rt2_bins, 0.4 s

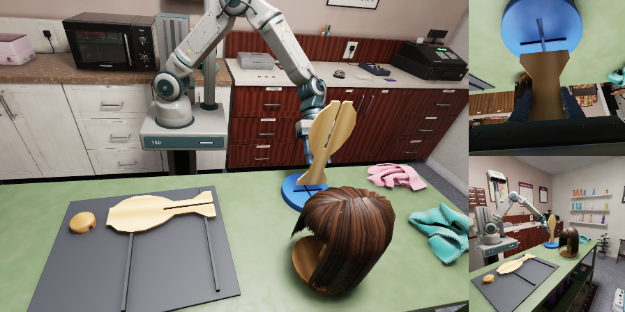R 448 462 969, 71 2 -70, -3 100 0, 47. Base. Camera 970 113 1389, -79 14 -60, 11 99 8

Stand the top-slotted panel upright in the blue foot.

0 127 128 107 127 129 132 169 128 128 128
